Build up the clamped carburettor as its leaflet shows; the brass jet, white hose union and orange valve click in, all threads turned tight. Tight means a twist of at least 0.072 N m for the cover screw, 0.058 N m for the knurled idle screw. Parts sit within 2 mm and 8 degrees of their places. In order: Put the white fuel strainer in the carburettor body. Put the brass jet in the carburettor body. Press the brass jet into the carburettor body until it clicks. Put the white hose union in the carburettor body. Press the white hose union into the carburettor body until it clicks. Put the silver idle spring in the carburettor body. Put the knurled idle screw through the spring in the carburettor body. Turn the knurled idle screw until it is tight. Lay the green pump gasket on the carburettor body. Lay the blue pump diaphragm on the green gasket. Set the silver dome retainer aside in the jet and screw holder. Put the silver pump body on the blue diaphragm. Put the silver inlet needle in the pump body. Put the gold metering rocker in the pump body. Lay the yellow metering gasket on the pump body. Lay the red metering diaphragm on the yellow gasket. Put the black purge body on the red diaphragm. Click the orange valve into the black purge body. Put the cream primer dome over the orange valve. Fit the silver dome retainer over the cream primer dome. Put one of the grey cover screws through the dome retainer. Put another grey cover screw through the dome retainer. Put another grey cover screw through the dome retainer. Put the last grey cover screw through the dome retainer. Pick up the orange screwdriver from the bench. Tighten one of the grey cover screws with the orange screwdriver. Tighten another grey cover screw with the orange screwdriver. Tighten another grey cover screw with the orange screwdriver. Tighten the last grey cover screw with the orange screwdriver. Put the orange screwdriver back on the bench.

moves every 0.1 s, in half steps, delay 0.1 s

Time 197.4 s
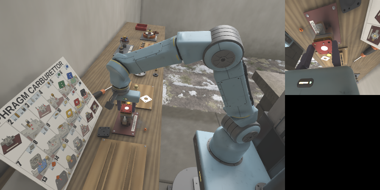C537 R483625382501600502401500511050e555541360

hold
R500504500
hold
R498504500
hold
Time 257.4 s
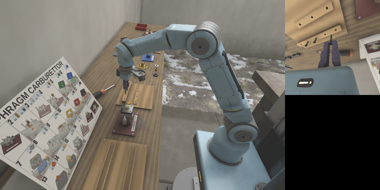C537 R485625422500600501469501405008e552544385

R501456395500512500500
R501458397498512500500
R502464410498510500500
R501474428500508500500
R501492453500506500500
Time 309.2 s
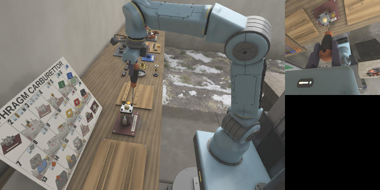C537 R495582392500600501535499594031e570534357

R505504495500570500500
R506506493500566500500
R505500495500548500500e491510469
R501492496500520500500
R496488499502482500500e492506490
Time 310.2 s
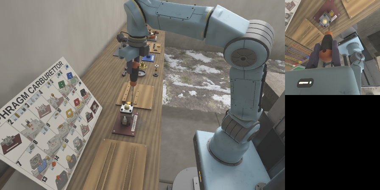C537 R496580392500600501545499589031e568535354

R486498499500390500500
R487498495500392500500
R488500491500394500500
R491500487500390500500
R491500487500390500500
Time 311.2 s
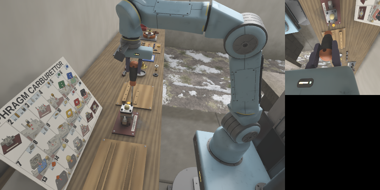C537 R491580387499600501400499497031e570533366

R509502490500390498500
R511500490502392500500
R515498491500394500500
R516500496500396500500
R515500499500394500500
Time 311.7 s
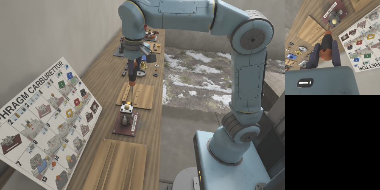C537 R493580384500600501449501414031e574531369

R514498501502396500500
R514500503502398500500
R513500507500400500500
R512498509500400500500
R508500510500398500500
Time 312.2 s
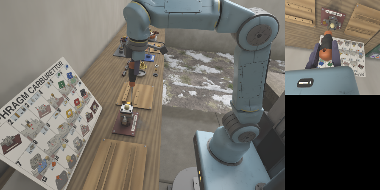C537 R497580385500600501542501409031e578529372

R507500512502400500500
R505500514502402500500
R503498513500400500500
R499498512500406500500
R497500514500408500500
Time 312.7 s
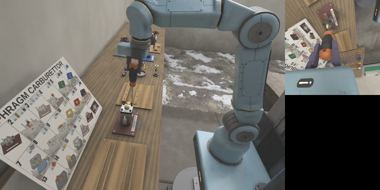C537 R499580388500600501598501481031e580529374

R495500511500406500500
R493500511500414500500
R496508507500446500500
R500516502
R500512500
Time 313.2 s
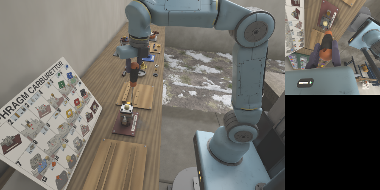C537 R498581391499600501585500553031e579529377

R498508500500500500500
hold
hold
R501508494500542500500
R505508489500584500500
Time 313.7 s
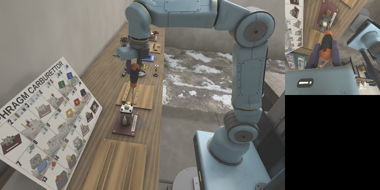C537 R498581391500600501584500554031e579529377

R503508486500600500500
R501508486500598500500
R499508485500598500500
R497508487500600502500
R495508486500600502500
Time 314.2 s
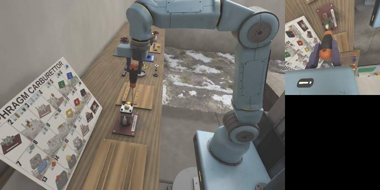C537 R499581388500600501596500473031e580529374

R491508487500602500500
R488508489500602500500
R488508491500604502500
R485508494500606502500
R483508496500606500500
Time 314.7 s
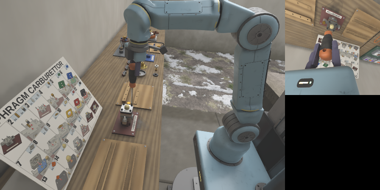C537 R497581385500600501545501411031e578529372

R482508500500604500500
R485508502500606502500
R484508504500608502500
R484508506500612500500e482508481
R485508511500610500500
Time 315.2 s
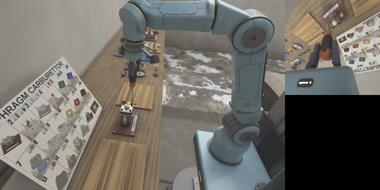C537 R493582384500600501443500418031e574531370

R488508514500612500500
R490508514500612502500
R494508515500612500500
R496508516500612500500
R500508516500610500500
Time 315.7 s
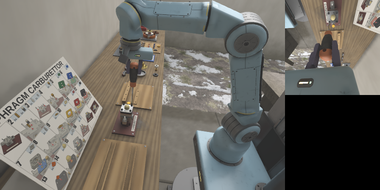C537 R491582387500600501400500505031e570533366

R502508515500612500500
R505508514500612500500
R508508510500610500500
R510508509500610500500
R513508505500610500500
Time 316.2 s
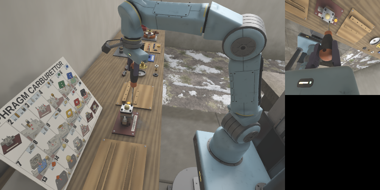C537 R492582391500600500452500588031e569533363

R514508503500612500500
R515508499500612500500e502504467
R513508497500610500500
R512508493500614500500
R510506492500600500500
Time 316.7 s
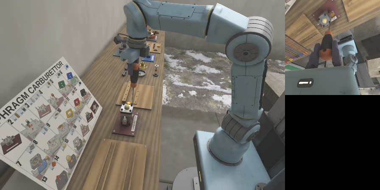C537 R496582392500600501550500587031e570534356

R503498495500556500500e495506472
R499492498500506500500e492506484
R493490502500460502500e497500503
R492494506501430502500
R490498506502416500500
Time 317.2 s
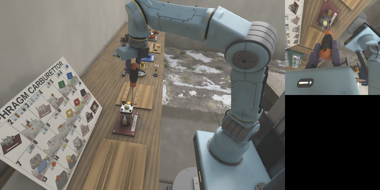C537 R497580391500600501574500567031e568535351

R487500501500402500500
R485500501500392500500
R485498501500388500500
R485500494500390500500
R485500492500390500500
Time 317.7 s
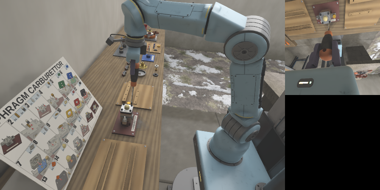C537 R494580392499600501491499600031e569534359

R490498489502390500500
R493500488502388500500
R494500484500386498500
R496500484500388498500
R500500484500388500500
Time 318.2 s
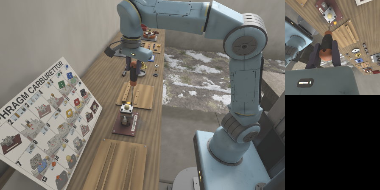C537 R491580389500600501409499542031e569533364

R506500485500390500500
R507500487502388500500
R509500488502392500500
R513498491500392498500
R512498493500396498500
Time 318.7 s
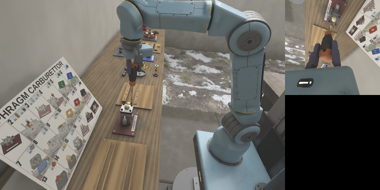C537 R492580385499600501418500442031e573531368

R514500495500394500500
R515500498500396500500
R514500501502396500500
R514500503502398500500
R513500505500400500500
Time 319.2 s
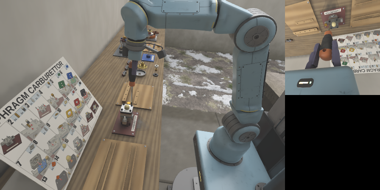C537 R495580384500600501493501400031e577530371

R512498509500402500500
R510500511500400500500
R507500512500402500500
R505500514500400500500
R501498513502400500500
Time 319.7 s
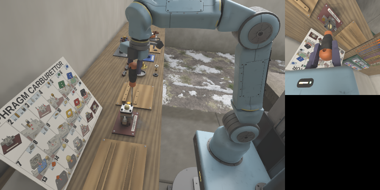C537 R498580387500600501582501443031e580529373

R499498514502400500500
R497500514500402500500
R495500513500406500500
R495500511500410500500
R496508507500444500500
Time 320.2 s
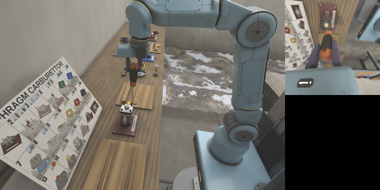C537 R498580390499600501595500530031e579529376

R500516502500480500500
R500512500
hold
R498508500
hold
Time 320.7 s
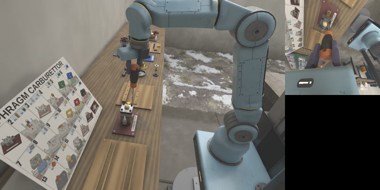C537 R498582391499600501584500554031e579529377

R500508498500504498500
R501508496499538498500
R504508491498578500500
R505508487500596500500
R502508484500598500500
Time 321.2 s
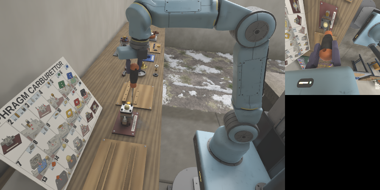C537 R498582390499600501596500528031e579529376

R499508485498600500500
R497508487498600500500
R495508486498600500500
R491508485500600500500
R491508487500600502500
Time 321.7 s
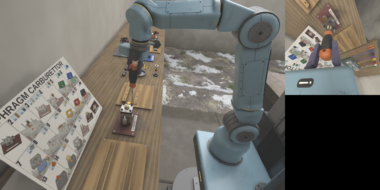C537 R499582387500600501581501441031e579529374

R488508489500604502500
R485508494498604501500
R483508496498606500500
R482508498500606502500
R484508500500606502500
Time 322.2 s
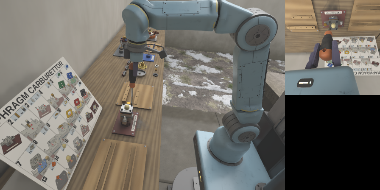C537 R496582384500600501500501400031e577530371

R483508504500608502500
R484508506500610500500
R485508509500612500500e482508483
R489508512500614502500e484508482
R490508514500610502500
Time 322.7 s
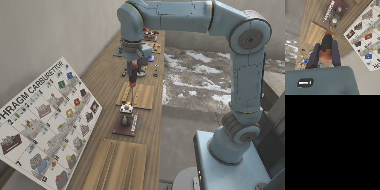C537 R492582385500600501416501446031e572532368

R492508515500610502500
R494508515500612502500
R499508514500610502500
R502508515500612502500
R504508516500612502500
